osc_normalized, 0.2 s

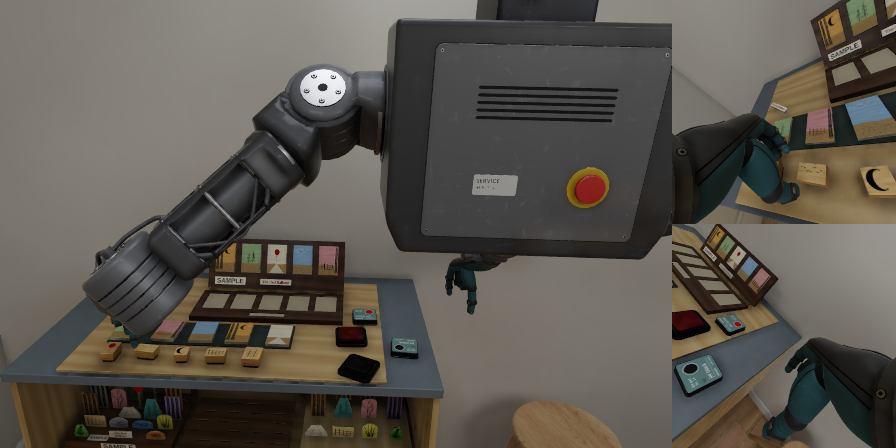R 394 -60 123, -1 0 -100, 94 34 -1, 53, tips 15 0 124, 15 93 125, 6 44 74, -10 40 66. L 272 684 68, 0 0 -100, -86 -51 0, 45, tips 15 -17 124, 24 -77 126, 6 -77 125, -10 -40 66. Base. Camera -620 209 652, 95 3 -33, 4 -100 2

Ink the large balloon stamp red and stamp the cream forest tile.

[0.000, 0.000, 0.000, 0.000, 0.000, 0.000, -0.11, 0.000, 0.000, 0.000, 0.000, 0.000, 0.000, 0.000, 0.000, 0.000, 0.000, 0.000, 0.000, -0.013, 0.041, -0.004, -0.004, 0.000, 0.242, 0.06, 0.000, 0.000, 0.000, 0.000, 0.000, 0.000, 0.000, 0.000, 0.000, 0.000, 0.000, 0.000, 0.000, 0.000, 0.000]
